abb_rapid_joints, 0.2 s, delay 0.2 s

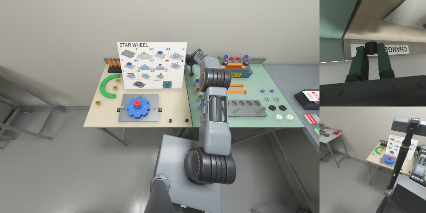R joints -7 61 55 45 38 108, 751 164 54, 46 49 -74, -75 66 -2, 19. Torso joints 478. Base. Head 12 60. Camera 6 181 638, 49 10 -87, 21 -98 0
MoveAbsJ [-6.7,61.4,55.0,45.2,38.2,107.7], vmax, fine, tool0;
g_MoveTo 18.7;
Set_torso [477.5];
Set_base [0.0,0.0,0.0];
Set_head [12.0,60.1];

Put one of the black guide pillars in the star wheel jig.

MoveAbsJ [-1.3,46.2,74.1,46.6,42.8,95.8], vmax, fine, tool0;
g_MoveTo 0.0;
